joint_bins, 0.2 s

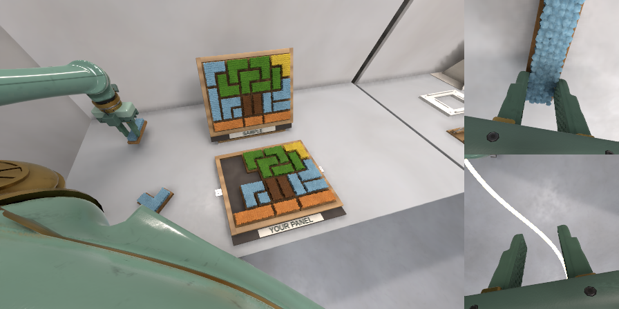R joints 110 117 -95 136 -131 120 -95, 247 -469 143, 1 0 -100, 96 -29 1, 36. L joints 58 98 -66 105 115 -86 61, 350 544 62, 0 0 -100, 47 -88 0, 29. Torso joints 288. Base. Head 26 54. Camera 151 32 485, 52 25 -81, 43 -90 0

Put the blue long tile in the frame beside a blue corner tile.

128 128 128 128 128 128 128 83 130 130 134 144 129 120 118 44 128 128 128 128 128 128
